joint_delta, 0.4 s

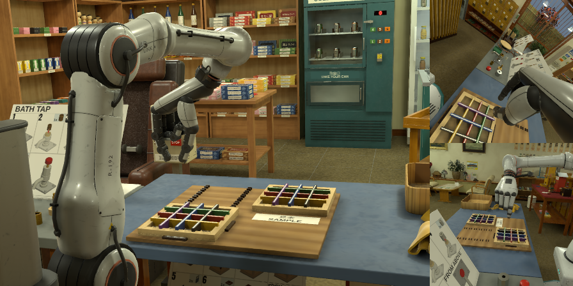R joints 4 4 92 3 110 -135, 501 109 181, -2 4 -100, -6 100 4, 8, tips 22 45 176, 22 88 178, 9 62 105, -14 57 94, -30 56 84. Torso joints 320. Base. Camera -547 -558 464, 86 46 -21, 46 -89 -5

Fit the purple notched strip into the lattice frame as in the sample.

done
